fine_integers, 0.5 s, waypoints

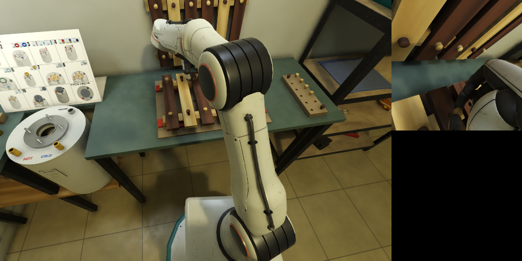R 719 123 57, -5 -13 -99, 69 -72 6, 2, tips 25 50 154, 26 82 156, 9 64 89, -14 60 80, -31 59 73. Camera 15 155 603, 58 -2 -82, -3 -100 0
71872,12287,5738,28186,11246,-1458,166,2479,4969,15374,2575,8152,15578,942,6379,8863,-1411,6029,7995,-3095,5939,7263

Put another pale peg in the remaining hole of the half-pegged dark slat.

71884,12336,4787,28188,11242,-1434,0,2570,5571,15151,2688,7582,15302,944,6320,8893,-1453,6040,7990,-3036,5936,7253
